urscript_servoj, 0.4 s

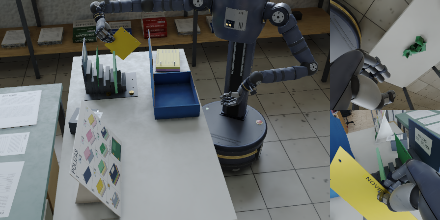R joints 24 79 -4 46 130 -92 -26, 433 -609 1006, 0 75 -66, 100 6 7, 0, tips 16 43 124, 22 55 126, 5 53 125, -13 50 121, -28 50 109. L joints 8 42 -47 118 49 -52 157, 389 42 737, 33 -92 -21, 7 -20 98, 24, tips 15 -28 124, 21 -66 125, 4 -66 125, -12 -67 122, -28 -69 109. Torso joints 643. Base. Camera 2092 494 2046, -71 -34 -62, -42 91 -2
servoj([0.4130, 1.3711, -0.0747, 0.7989, 2.2613, -1.6130, -0.4473]) # right
rq_move(255) # right
set_thumb([0.016, 0.043, 0.124]) # right
set_index([0.022, 0.055, 0.126]) # right
set_middle([0.005, 0.053, 0.125]) # right
set_ring([-0.013, 0.050, 0.121]) # right
set_little([-0.028, 0.050, 0.109]) # right
servoj([0.1430, 0.7305, -0.8133, 2.0648, 0.8465, -0.9104, 2.7421]) # left
rq_move(192) # left
set_thumb([0.015, -0.028, 0.124]) # left
set_index([0.021, -0.066, 0.125]) # left
set_middle([0.004, -0.066, 0.125]) # left
set_ring([-0.012, -0.067, 0.122]) # left
set_little([-0.028, -0.069, 0.109]) # left
set_torso([0.643])
set_base([0.000, 0.000, 0.0000])

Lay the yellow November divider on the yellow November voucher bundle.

servoj([0.5933, 1.3890, -0.2370, 0.8613, 2.0676, -1.6932, -0.1823]) # right
set_thumb([0.016, 0.070, 0.111]) # right
set_index([0.019, 0.033, 0.116]) # right
set_middle([0.005, 0.048, 0.123]) # right
set_ring([-0.012, 0.046, 0.119]) # right
servoj([0.1423, 0.7316, -0.8133, 2.0657, 0.8463, -0.9095, 2.7417]) # left
rq_move(191) # left
set_thumb([0.015, -0.027, 0.124]) # left
set_base([0.000, 0.000, 0.0007])
